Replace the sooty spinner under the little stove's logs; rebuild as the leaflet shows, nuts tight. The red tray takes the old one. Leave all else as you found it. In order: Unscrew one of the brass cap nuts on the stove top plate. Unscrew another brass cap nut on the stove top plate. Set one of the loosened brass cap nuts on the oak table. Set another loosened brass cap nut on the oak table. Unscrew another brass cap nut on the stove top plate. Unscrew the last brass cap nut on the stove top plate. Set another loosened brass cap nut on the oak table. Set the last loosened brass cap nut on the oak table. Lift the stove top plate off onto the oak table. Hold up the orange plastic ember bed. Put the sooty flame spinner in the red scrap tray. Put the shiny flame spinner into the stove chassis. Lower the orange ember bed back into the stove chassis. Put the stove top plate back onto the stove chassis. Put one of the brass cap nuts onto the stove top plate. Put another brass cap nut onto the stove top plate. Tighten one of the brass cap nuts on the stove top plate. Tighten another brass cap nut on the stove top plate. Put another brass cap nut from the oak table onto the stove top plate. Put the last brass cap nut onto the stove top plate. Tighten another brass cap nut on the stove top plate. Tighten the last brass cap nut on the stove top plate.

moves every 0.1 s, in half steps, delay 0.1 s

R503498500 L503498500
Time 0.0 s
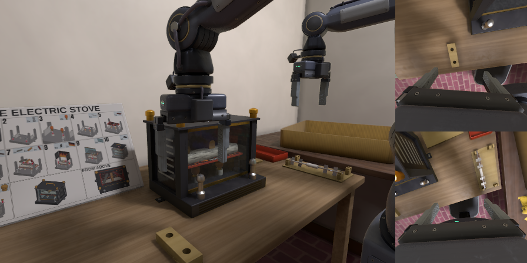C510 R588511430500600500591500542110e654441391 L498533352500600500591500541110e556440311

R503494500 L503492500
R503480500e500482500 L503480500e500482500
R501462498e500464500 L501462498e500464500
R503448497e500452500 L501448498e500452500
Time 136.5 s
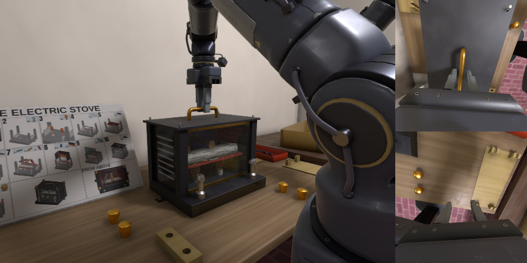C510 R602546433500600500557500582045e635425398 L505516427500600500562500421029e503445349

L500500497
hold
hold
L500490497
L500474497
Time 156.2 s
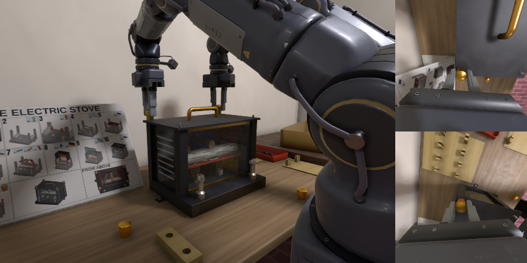C510 R519518464500600500581500441026e577449411 L464518421500600500549500413026e493454348

R501498498500618500500 L501498498500620500500
R501498498500616500500 L501500498500618500500
R501498498500612500510 L501500498500612500510
R501498498500576500500 L501498498500574500500
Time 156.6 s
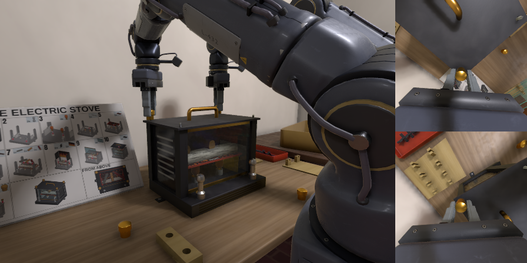C510 R519518464500600500512500401026e573450408 L464518421500600500469500405026e490456347

R501498498500530500500 L501498498500530500500
R501498498500506500500 L501498498500508500500
R504500498500494500500 L501500498500496500500
R504500498500456500500 L504500498500454500500
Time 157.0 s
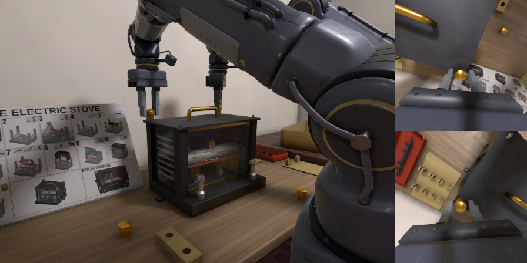C510 R519518464500600500477500403036e572450407 L464518421500600500439500421036e489457346

R503498500500412500500 L504498498500410500500
R503498500502388501500 L503496500500388500500
R503498500502382501500 L501498498500384500500
R504498498500382500500 L503498500500382500500
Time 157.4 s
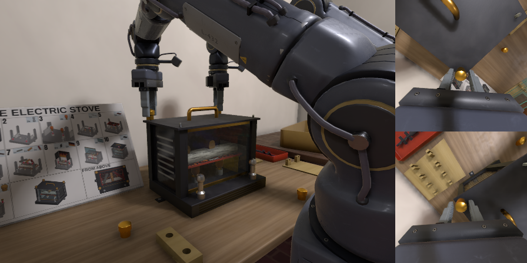C510 R519518464500600500528500404036e574449408 L464518421500600500485500401036e491455347

R501498498500382500500 L501498498500380500500e508498506
R501498498500382500500 L501498498500382500500
R501498498500382500500 L503498497500382500500
R503498497500382500500 L504498498500382500500
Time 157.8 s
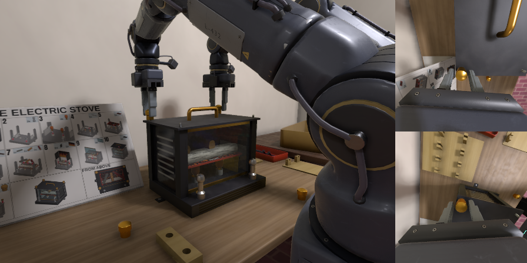C510 R519518464500600500590500456036e577449411 L464518421500600500563500422036e493454348

R503498500500380500500 L501498498500380500500
R503500500500380500500 L501498498500380500500
R503500500500380500500 L501498498500380500500
R503498497500382500500 L504498498498382499500
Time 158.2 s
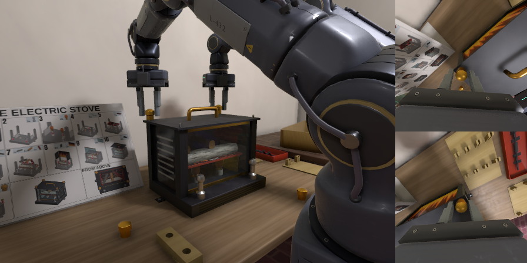C510 R519518464500600500589500546036e581449416 L464518421500600500600500505036e497451349

R503498497500380500500 L501498498498380499500
R501498498502382501500 L501500498500382500500
R501498498502382501500 L501500498500382500500
R501498498500384500500 L504498498500384500500
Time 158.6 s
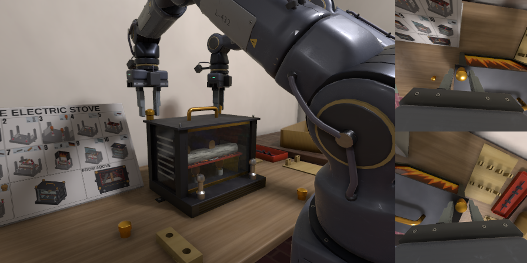C510 R519518464500600500534500594036e583450418 L464518421500600500570500571036e499450351

R501498498500382500500 L501498498500380500500
R501500498500380500500 L501498498500380500500
R503498497500382500500 L501498498500384500500
R503500497500382500500 L503498500500384500500
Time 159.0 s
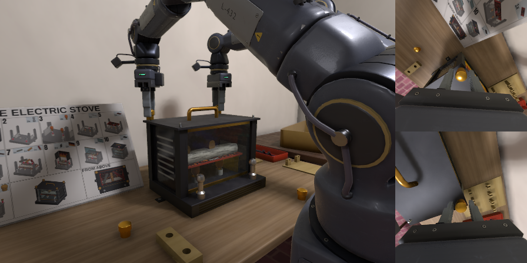C510 R519518464500600500453500588036e585451421 L464518421500600500494500600036e503449353

R501500498502382501500 L501500498500382500500
R501500498502384501500 L501498498500384500500e510502510
R501498498500382500500 L503498497500380500500
R503498500500382500500 L503498497500382500500
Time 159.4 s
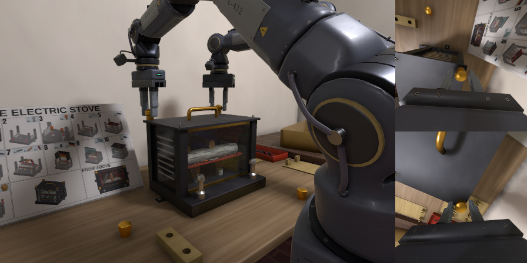C510 R519518464500600500403500525036e587452424 L464518421500600500423500564036e506448355

R501498498500388500464 L501500498500388500464
R503498497500426500500 L501500498500426500500
R501500498500466500500 L501498498500466500500
hold
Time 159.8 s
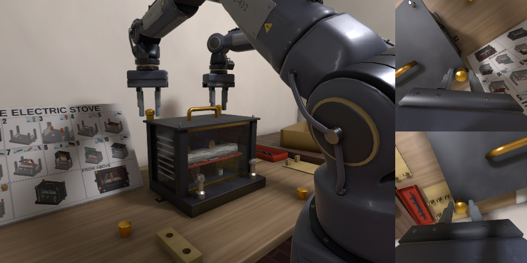C510 R519518464500600499411500455036e588454426 L464518421500600500400500496035e509448357

R501498498
hold
hold
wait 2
R501498498502546501500 L501498498500546500500
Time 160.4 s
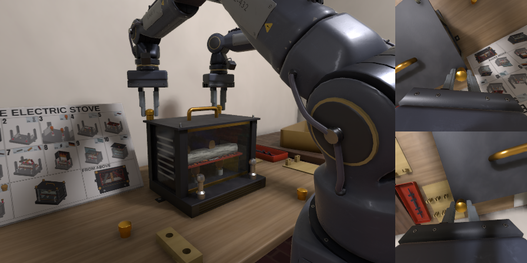C510 R520518464500600499412500452026e588454427 L464518421500600500400500493026e509448357

R501498498500592500500 L501498498500592500500
R501498498500616500500 L501498498500614500500
R501498498500618500500 L500498497500618500500
R501498498500618500500 L500498497500620500500
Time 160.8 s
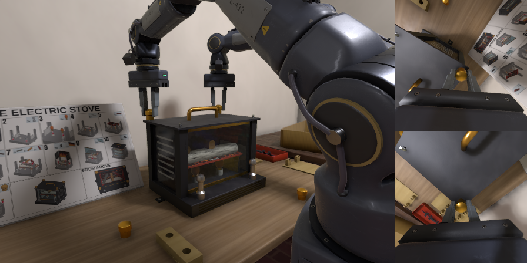C510 R520518464500600499401500511026e587453425 L464518421500600500414500551026e507448356

R501498498500620500500 L500498497502620501500
R501498498500618500500 L501498498502618501500
R501498498500616500500 L501498498500616500500
R501498498500618500500 L501498498500618500500
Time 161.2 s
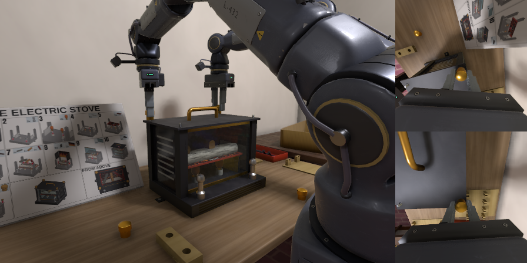C510 R520518464500600499442500581026e586451422 L464518421500600500481500598026e504449353

R501498498500620500500 L501498498500618500500
R501498498500618500500 L501498498500618500500
R501498498500616500500 L501498498500616500500
R501498498500616500500 L501498498500618500500
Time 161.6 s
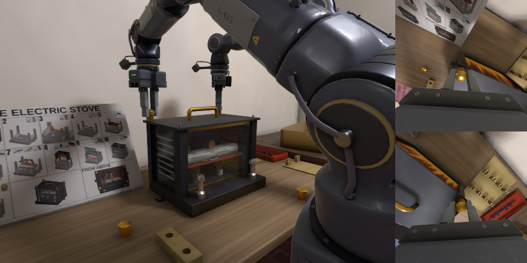C510 R520518464499600500522500598026e584450419 L464518421500600499561501580026e501450352

R501498498500616500500 L501498498501618498500
R501498498500620500500 L501498498501620498500
R501498498500618500500 L501498498501616498500
R501498498500618500500 L501498498501618498500e478514492
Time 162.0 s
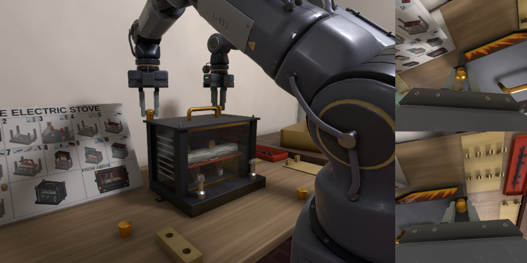C510 R520518464500600501587500550026e581449416 L464518421500600499600500509026e498451350

R501498498500620500500 L501498498501620498500
R501498498499620502500 L501498498501620498500
R501498498499618502500 L501498498500618500500
R501498498500620500500 L501498498500620500500
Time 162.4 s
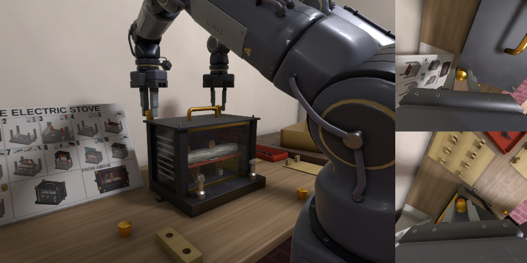C510 R520518464500600500591500460026e578449412 L464518421500600500566500425026e493453348

R501498498500620500500 L501498498500620500500
R501498498500618500500 L501498498500618500500
R501498498500618500500 L501498498500618500500
R501498498500618500500e478510482 L501498498500618500500
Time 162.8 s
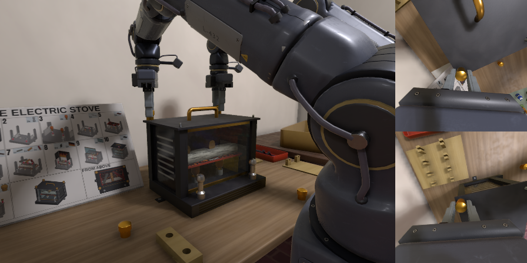C510 R520518464500600500540500408026e575449410 L464518421500600500498500400026e491455347

R501498498500608500510 L501498498500610500510
R501498498500574500500 L501498498500574500500
R501498498500530500500 L501498498500530500500
R501498498500508500500 L504498498500508500500
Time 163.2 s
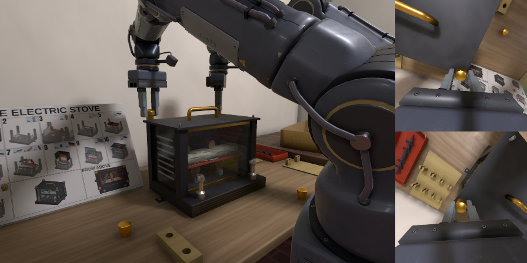C510 R520518464500600500479500402026e572450406 L464518421500600500440500420036e489457346

R501498498500496500500 L504498498500496500500
R504500498500456500500 L504498498500456500500
R504500498500410500500 L503498500500412500500
R503500500500386500500 L501498498500388500500
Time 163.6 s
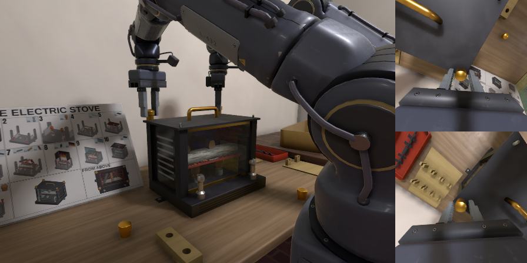C510 R519518464500600500496500400036e572450407 L464518421500600500455500411036e490456346

R503498500500380500500 L501498498500380500500e508498506
R503498500500382500500 L501498498500380500500
R501498498500382500500 L501498498500380500500
R501498498500382500500 L501498498500380500500
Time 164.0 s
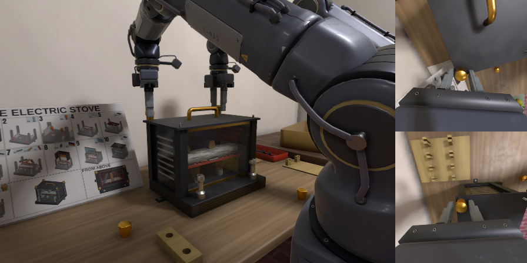C510 R519518464500600500572500430036e576449410 L464518421500600500536500407036e492455347

R503498497500382500500 L504498498500382500500
R503498497500382500500 L504498498500384500500
R503498500500380500500 L501498498500382500500
R503498500500382500500 L501500498500382500500
